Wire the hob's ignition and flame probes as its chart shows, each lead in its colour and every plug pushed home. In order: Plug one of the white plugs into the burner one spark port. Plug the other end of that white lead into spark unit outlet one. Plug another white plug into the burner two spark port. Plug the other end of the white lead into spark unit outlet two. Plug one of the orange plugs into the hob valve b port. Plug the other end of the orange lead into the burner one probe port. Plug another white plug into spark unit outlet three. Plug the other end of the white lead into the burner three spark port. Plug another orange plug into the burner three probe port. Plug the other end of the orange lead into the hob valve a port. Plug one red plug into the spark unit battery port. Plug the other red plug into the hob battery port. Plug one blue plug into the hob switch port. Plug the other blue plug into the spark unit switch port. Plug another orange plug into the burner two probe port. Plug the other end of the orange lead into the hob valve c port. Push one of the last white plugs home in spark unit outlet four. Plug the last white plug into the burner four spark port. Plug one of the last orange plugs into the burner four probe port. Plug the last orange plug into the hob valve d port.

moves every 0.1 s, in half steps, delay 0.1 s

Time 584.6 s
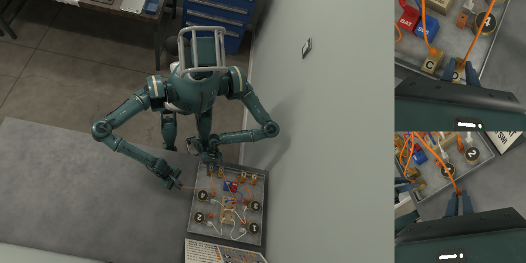C566 R523823305549584477454502411010e426759354 L568843338508581442400507497025e632779381

L498494507
L496488514
R502500499 L496480520500500503500
L497472524
R506500500 L498462525
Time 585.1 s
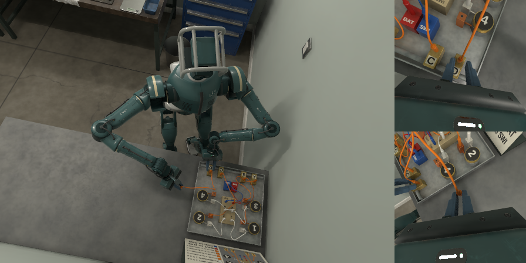C566 R523823305549584477454502411010e426759354 L567840342507581442400506497025e633779381

R510500499 L500452524
R517502498 L504448520506500500500e511464504
R526502499500496500500e521492485 L507446515511500501505
R533502498500494500500 L509446511513500500500
R540504497500494500500 L512446511514498501497
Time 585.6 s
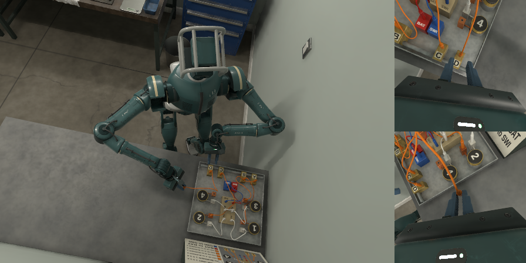C566 R528824304549584478456502410010e429759352 L568826347506584446400506497030e635771382

R544506499500494500500 L512446511515498503500
R550504499500494500500 L511446506514500501500
R551504498500494500500 L511446504513500500500
R553506497500494500500 L513444502513500500500
R556506497500494500500e550496478 L511446501511500501500e508464512
